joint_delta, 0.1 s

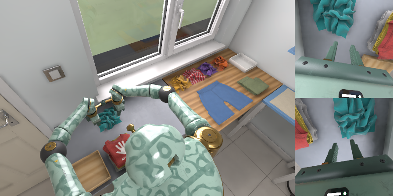R joints 89 15 -96 64 -118 88 114, 578 -75 135, 3 9 -100, 100 0 3, 36. L joints 89 12 -98 62 -116 87 114, 580 66 130, 3 -8 -100, -100 0 -3, 36. Torso joints 331. Base. Camera 7 117 1049, 49 -37 -79, -56 -83 5

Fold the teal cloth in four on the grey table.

R512509506521492513508500 L513514506531489507515500 T477
